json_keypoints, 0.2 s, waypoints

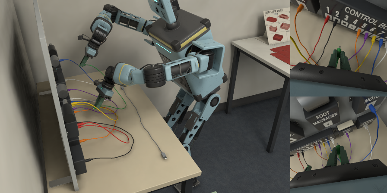R 597 -197 277, 56 -16 -82, -28 -96 -1, 12. L 607 41 119, 57 4 -82, 6 -100 0, 11. Base. Camera 947 1359 1007, -37 -76 -53, -89 45 -3
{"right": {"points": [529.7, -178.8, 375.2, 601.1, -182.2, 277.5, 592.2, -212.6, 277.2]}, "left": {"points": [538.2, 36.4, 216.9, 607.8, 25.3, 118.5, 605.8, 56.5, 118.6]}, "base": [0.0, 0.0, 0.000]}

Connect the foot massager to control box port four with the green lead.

{"right": {"points": [563.9, -187.9, 364.1, 634.5, -189.0, 266.6, 631.0, -208.7, 266.3]}, "left": {"points": [582.0, 30.9, 199.6, 650.6, 17.2, 101.5, 651.6, 37.5, 101.5]}, "base": [-0.1, -0.1, 0.000]}
